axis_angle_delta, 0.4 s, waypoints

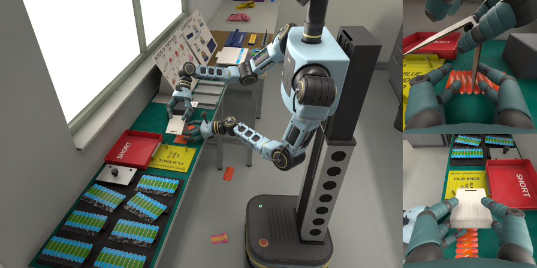R 554 -36 916, 12 73 -67, 99 -17 0, 38, tips 18 -27 131, 19 27 131, -19 39 131, -19 -35 132. L 525 -45 833, 95 -16 -28, -16 -99 0, 39, tips 19 19 131, 19 -37 131, -19 -24 131, -19 24 131. Base. Camera 335 1083 1675, 9 -79 -60, -100 -8 -3

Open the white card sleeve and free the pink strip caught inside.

right position: 0.0 0.0 0.0; gripper: 3.9; index: 0.0 0.0 0.0; middle: 0.0 -0.7 0.0; ring: 0.0 0.9 -0.1
left position: 0.1 -0.6 -0.2; rotation: 0.32 0.95 -0.03 0.6; gripper: 4.0; thumb: 0.0 0.0 0.0; index: 0.0 0.0 0.0; middle: 0.0 0.0 0.0; ring: 0.0 0.0 0.0
base: 0.0 0.0 0.0
